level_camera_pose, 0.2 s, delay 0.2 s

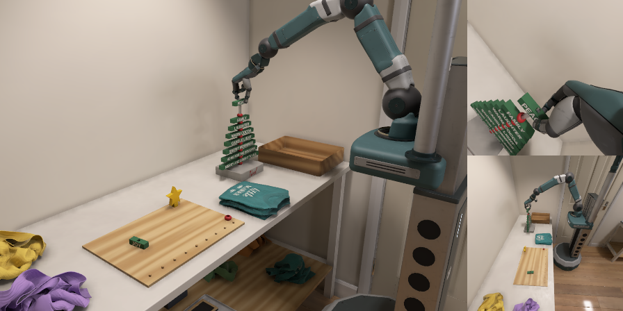R 34 303 1555, 5 99 9, -86 0 51, 7, tips 17 31 124, 15 61 125, 7 45 63. Base. Camera 1371, 0 33 94, 100 0 0
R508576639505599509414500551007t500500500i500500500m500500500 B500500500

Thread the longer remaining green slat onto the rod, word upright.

R509576639505600509414500551000t500508498i501491498
